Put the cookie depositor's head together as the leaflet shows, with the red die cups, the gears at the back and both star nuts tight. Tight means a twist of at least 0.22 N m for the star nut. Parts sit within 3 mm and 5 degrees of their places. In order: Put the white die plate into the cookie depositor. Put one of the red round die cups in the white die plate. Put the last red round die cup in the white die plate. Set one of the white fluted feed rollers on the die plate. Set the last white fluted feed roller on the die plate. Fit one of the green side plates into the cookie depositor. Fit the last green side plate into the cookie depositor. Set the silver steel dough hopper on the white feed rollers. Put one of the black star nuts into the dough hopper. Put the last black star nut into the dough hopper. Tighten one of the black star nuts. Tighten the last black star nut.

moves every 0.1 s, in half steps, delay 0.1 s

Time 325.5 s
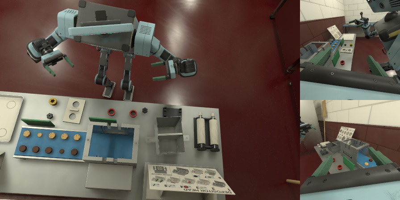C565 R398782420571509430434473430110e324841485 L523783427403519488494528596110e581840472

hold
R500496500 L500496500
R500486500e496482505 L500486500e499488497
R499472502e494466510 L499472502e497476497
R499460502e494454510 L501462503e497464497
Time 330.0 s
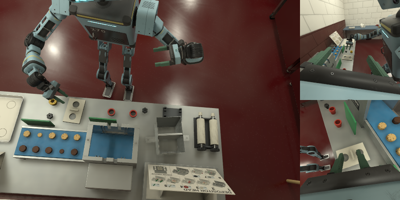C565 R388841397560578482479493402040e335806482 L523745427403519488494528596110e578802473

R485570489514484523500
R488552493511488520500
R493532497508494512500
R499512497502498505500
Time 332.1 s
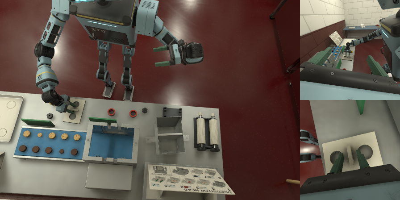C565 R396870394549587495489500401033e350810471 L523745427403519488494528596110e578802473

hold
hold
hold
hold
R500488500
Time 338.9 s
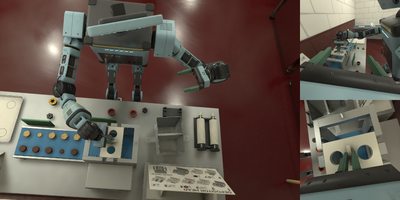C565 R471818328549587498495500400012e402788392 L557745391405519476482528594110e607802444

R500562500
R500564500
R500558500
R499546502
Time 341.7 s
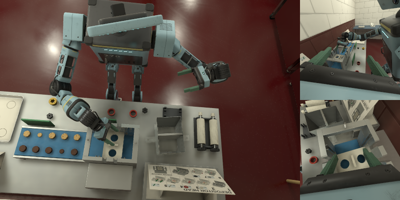C565 R477809336563572471480479404078e390799401 L557745391405519476482528594110e607802443

R532476589494500484500
R533492596499498487500e492542536
R534508599502496490500
R531524597505494493500
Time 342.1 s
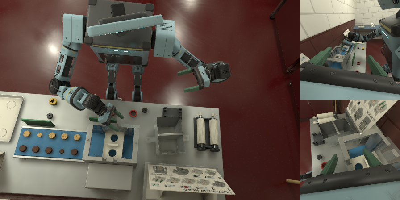C565 R484807356570564469478478405078e387808408 L557745391405519476482528594110e607802443

R525542591508492497500
R520560582512492503500
R514574571514492508500
R509586560514490512500
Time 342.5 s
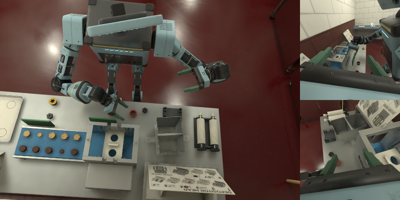C565 R488816373571566476482484403078e386814414 L557745391405519476482528594110e607802443

R506594552514490514500
R504596547513490516500
R503596545513492516500
R504590543513492516500
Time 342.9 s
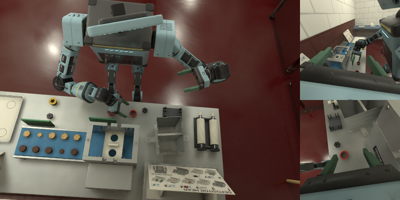C565 R489840385563577489491494401078e387820422 L557745391405519476482528594110e607802443

R502576538512492514500
R501556529509494510500
R500534515507498505500
R500514506
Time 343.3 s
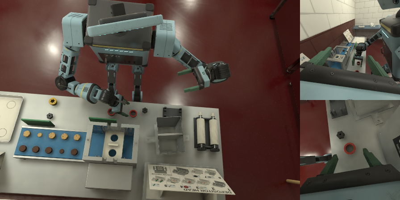C565 R489852391558582497496499400078e388823424 L557745391405519476482528594110e607802443

R499502502500500500500
hold
hold
R512516498
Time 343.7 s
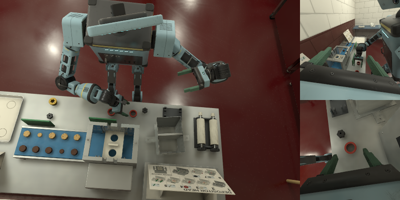C565 R489853392557582497496500400078e388823424 L557745391405519476482528594110e607802443

R523534497
R530544500
R530544500
R527540498
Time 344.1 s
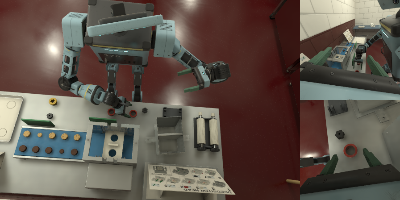C565 R495861392557582498496500400078e394825425 L557745391405519476482528594110e607802443

R523532497
R522528500
R517526501
R509516499
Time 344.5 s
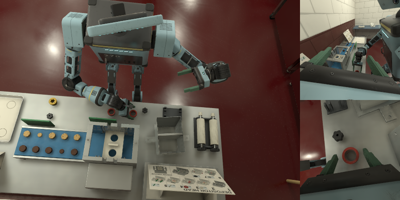C565 R499868391557582498496500400078e398827426 L557745391405519476482528594110e607802443

R503504499
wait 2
R500500500500498500460
R500500500500498500460
R500500500500500500460
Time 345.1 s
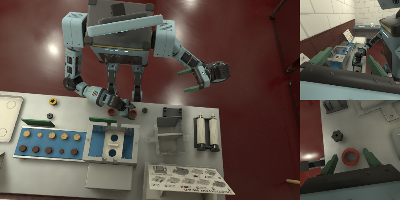C565 R500868391557582498496500400067e399827426 L557745391405519476482528594110e607802443

R500500500500500500460
R500500500500500500490
R500500500500500500490
R500488500502500501490
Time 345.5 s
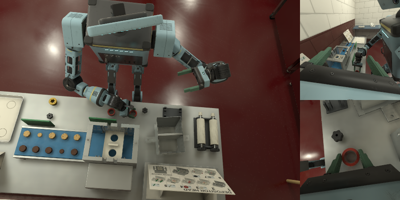C565 R500868391557582498496500400052e399827426 L557745391405519476482528594110e607802443

R500466500502502501500
R497446497507504499500
R492436492516506498500
R486424488528512496500
